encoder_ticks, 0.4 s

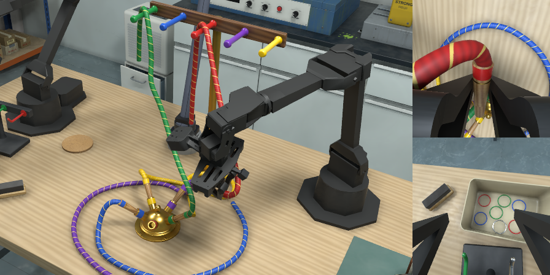R joints -15 -38 135 20 56 153, 322 -481 195, 52 16 -84, 11 -99 -11, 66. L joints 33 11 86 8 92 -65, 362 238 172, -22 -2 -98, 97 -13 -21, 12. Camera 1164 497 862, -78 -29 -55, -38 93 5
1874,1619,3578,2280,2685,3784,66,2425,2176,3031,2139,3097,1310,12

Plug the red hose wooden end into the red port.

1874,1619,3578,2280,2685,3784,66,2492,2273,2920,2006,3048,1081,2
